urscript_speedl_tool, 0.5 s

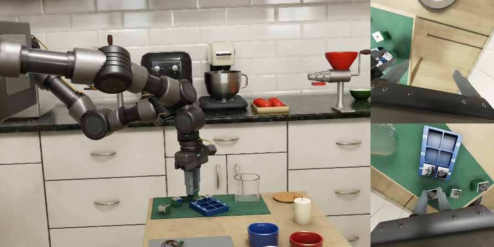R 5 456 1391, 1 100 0, -57 0 -82, 24. L -14 401 1526, 0 100 0, -2 0 100, 110. Camera 496, -1 18 98, 100 4 0

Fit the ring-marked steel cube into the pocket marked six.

speedl(in_tool([0.065, 0.039, -0.053, 0.00, -0.01, 0.28]), a=5) # right
rq_move(255) # right
speedl(in_tool([0.000, 0.000, 0.000, 0.00, 0.00, 0.00]), a=5) # left
rq_move(0) # left
